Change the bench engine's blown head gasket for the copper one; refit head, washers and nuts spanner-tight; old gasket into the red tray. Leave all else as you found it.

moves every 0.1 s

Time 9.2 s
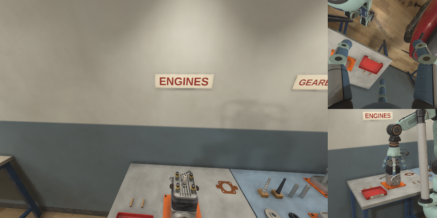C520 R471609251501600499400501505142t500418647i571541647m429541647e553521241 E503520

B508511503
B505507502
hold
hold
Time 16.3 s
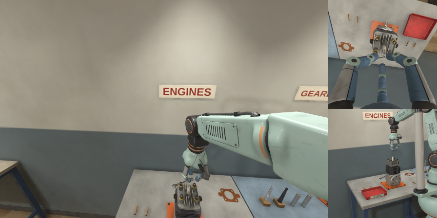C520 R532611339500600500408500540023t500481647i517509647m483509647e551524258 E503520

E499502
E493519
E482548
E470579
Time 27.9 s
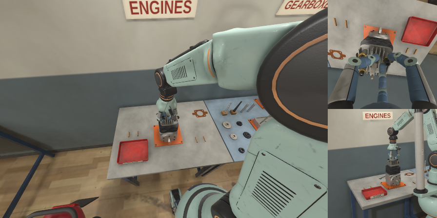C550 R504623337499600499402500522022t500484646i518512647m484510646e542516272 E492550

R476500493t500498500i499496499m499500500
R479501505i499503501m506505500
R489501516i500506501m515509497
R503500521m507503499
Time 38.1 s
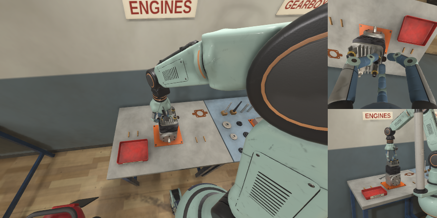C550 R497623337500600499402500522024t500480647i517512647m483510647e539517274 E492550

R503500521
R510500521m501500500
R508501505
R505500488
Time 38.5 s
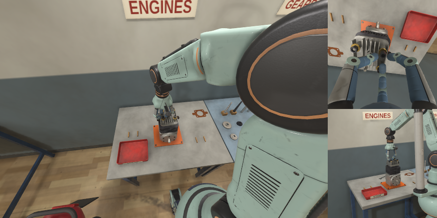C550 R500623340500600499402500522023t500481647i517512647m484510646e539518276 E492550

R503499486
hold
hold
R499500501
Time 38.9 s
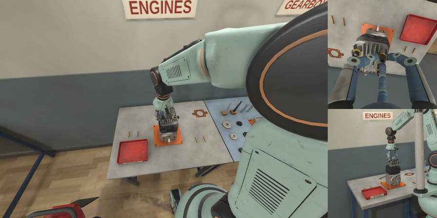C550 R500623338500600499402500522023t500481647i517512647m484510646e540517274 E492550

hold
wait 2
R500500500
hold
hold
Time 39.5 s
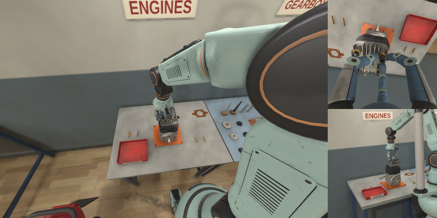C550 R500623338500600499402500522023t500481647i517512647m484510646e540517274 E492550

R500500499500493500500t500505500i496495500m503497501
R500500499500485500500
R500500500500482500500t500505500i495496499m504497500
R501500500500483500500t500505500i494497499m505497499
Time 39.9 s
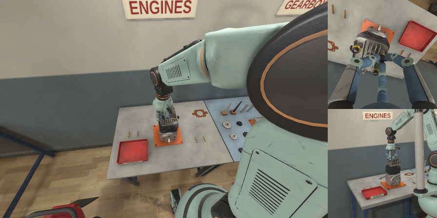C550 R500623338500600499400500501013t500486647i513507647m488507647e540517274 E492550

R501500500500489500500t500501500i495497500m505497500
R500500500t500499500i496497500m501500500
Rt500505497i495497496m506496496
R500501500t500511495i489494492m512493492
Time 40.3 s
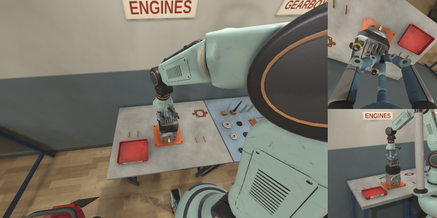C550 R500623338500600499400500494009t500487646i510506647m489506647e540517274 E492550

hold
hold
Ri490494494
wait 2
R500499500500496500500
R500499500500491500500
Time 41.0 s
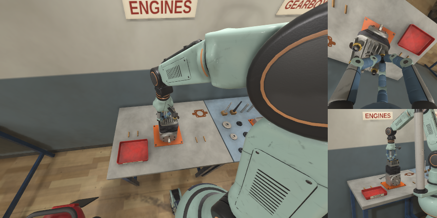C550 R501623338500600499400500494008t500488646i510506646m489506646e540517274 E492550

R500499500500479500500
R500497500500470499500
R500491500500478499500m513496493
R499483500t500510495i490490493m516496492
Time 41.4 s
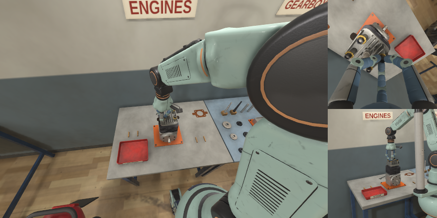C550 R501622338501600499408500461009t500488647i509508646m488504646e540517274 E492550

R499473497t500512494i489489492m517496491
R498470491i490494494m510494494
R492478476i489494493m510494493
R487492462t500500503i500500503m499500503
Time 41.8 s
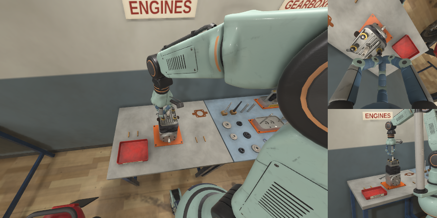C550 R499611333501600500408500460000t500493644i506504644m494503644e543514267 E492550

R486514458
R488532463t500502501i499499502m501500502
R491544471499500501500m503499500
R493544479t500505498i495497497m505497497
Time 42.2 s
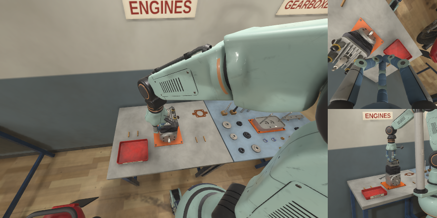C550 R494622317501600500408500460000t500492647i507504647m493504647e543513264 E492550

R496526489m505497497
Rt500505498i495497497m505497497
hold
R500500500t500496499i504502500m496502500
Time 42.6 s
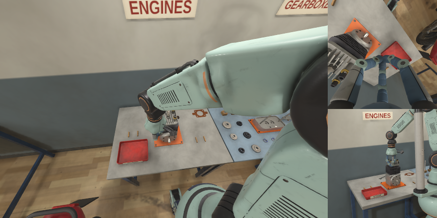C550 R493629314500600499408500460000t500493647i506504647m493504647e541514265 E492550

hold
Rt500496499i504502500
Rt500495499i504502500m496502500
Rt500494500i504502500m496502500
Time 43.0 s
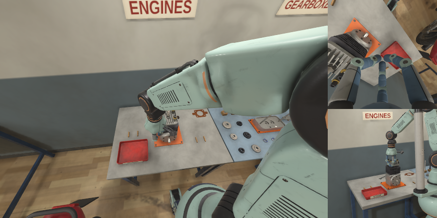C550 R493629314500600499408500460008t500488646i511506647m489506647e541514265 E492550

Rt500493501i504502500m496502500
Ri504502500m496502500
Ri504502500m497502500
hold
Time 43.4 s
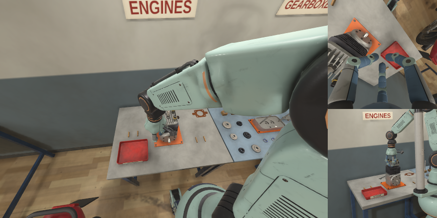C550 R493629314500600499408500460020t500481647i515509647m485508647e541514265 E492550

hold
Rm499501500
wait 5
R500500501
hold
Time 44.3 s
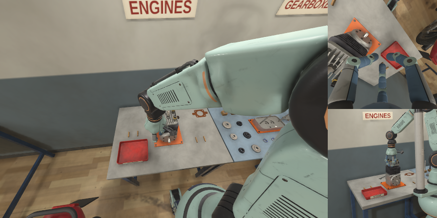C550 R493629315500600499408500460022t500481647i517510647m483510647e541514265 E492550

hold
hold
R501490501500501500500
R502478503500503500500
R503470508500508500500
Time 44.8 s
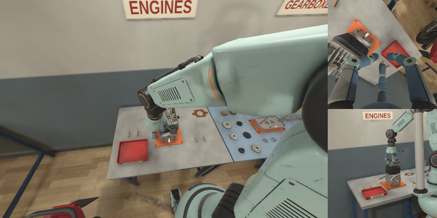C550 R493624315500600499407500462022t500481647i517510647m483510647e543513264 E492550

R505469515500514500500
R507471523500518500500
R509476529500518500500
R511484534500517500500
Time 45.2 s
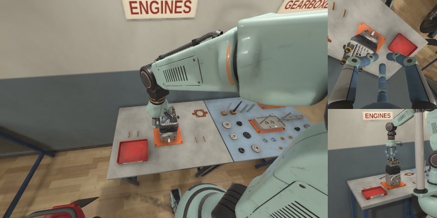C550 R496612324500600499401500485022t500481647i517510647m483510647e545513263 E492550

R512494535500517500500
R510508530500518500500
R507519522501518500500
R504523512501514500500
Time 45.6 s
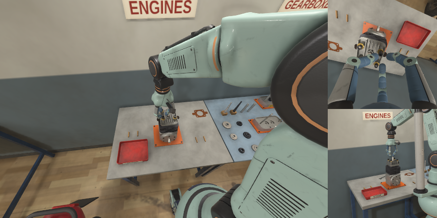C550 R500614337499600499401499512022t500481647i517510647m483510647e542515270 E492550

R502523504500511500500
R500519500
R500514499501502500500
R500508499
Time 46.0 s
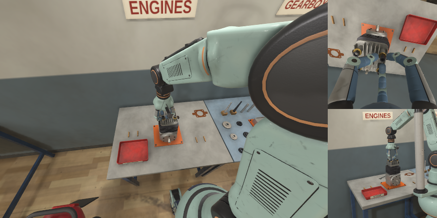C550 R501622338499600499402499522022t500481647i517510647m483510647e540517274 E492550

hold
hold
hold
R492499502
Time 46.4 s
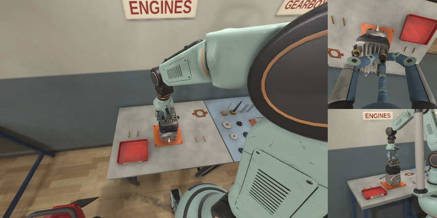C550 R500623338499600500402499522022t500481647i517510647m483510647e540517274 E492550

R486499505499499499500
R494500511
R507500515t500505498
R517500504t500510496
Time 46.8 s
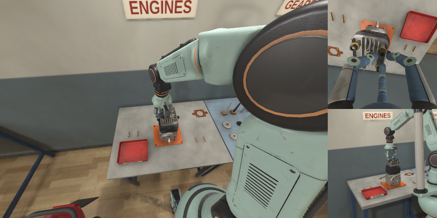C550 R500623342500600499402500521022t500481647i517510647m483510647e538518277 E492550

R520500489t500505498
R513500481t500499500i500498500
R502500480i500490499
R487499486t500497501i498496499
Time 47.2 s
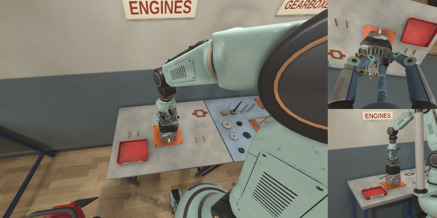C550 R503623336500600499402500521023t500482646i517509647m480509647e541516272 E492550

R477500493500500500500
R480501505m507503499
R490501516
R503500522
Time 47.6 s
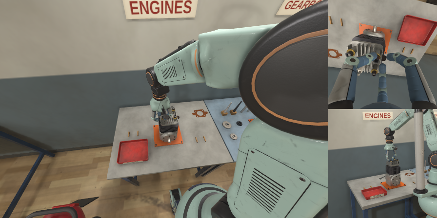C550 R497623338501600498402501521026t500475648i516511647m484510647e538517276 E492550

R510499522
R508500505t500505499
R505501487
R503500485
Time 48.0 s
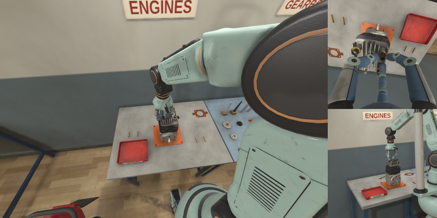C550 R500623339500600499402500521022t500481647i516511647m485510647e539517275 E492550

R501499494
hold
hold
R500501500500493500500t500506500i496496500m504497500
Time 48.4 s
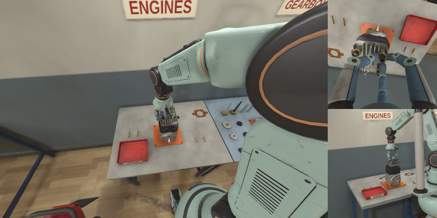C550 R500623338500600499402500521022t500481647i516511647m485510647e540517274 E492550

R500501499500485500500
R500502500500482500500t500506500i496496500m504497500
R500502501500484500500t500506500i495497500m504497500
R500501500500490500500t500501500i495497500m504497500
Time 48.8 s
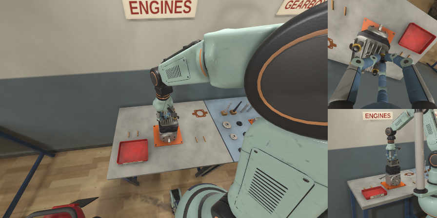C550 R500623338500600499400500496010t500487648i512507648m489507647e539517275 E492550

R500500500t500500499i499500499m502498500
Rt500512494i487492492m512493493
Rt500522488i477486483m523487483
Ri476486483m523487483
hold
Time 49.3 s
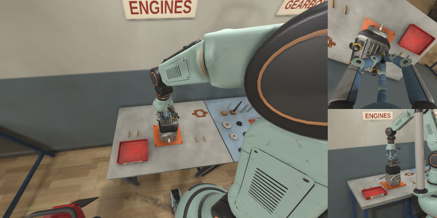C550 R501623338500600499400500495007t500489647i511506647m491506646e540517275 E492550

Ri477486483
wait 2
R500499500500496500500
R500498500500490500500
R500498500500479500500
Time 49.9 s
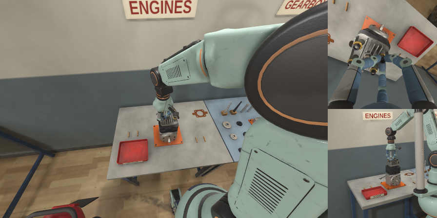C550 R501623338500600499401500484007t500489647i510507646m490505646e540517275 E492550

R499499500500470499500t500520488i477484482m524487482
R499499500500478499500t500523486i475482479m527486478
Rt500525484i472481476m530484475
Rt500524485i473482478m528485477
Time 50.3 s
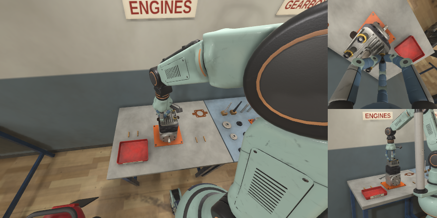C550 R500623338501600499408500460006t500489647i511506646m491506646e539517275 E492550

R501500500t500519489i478486484m522488484
R501499500t500518490i479487485m520488486
R500492500t500516491i481488487m517489488
R499484500t500515492i482489488m516490489
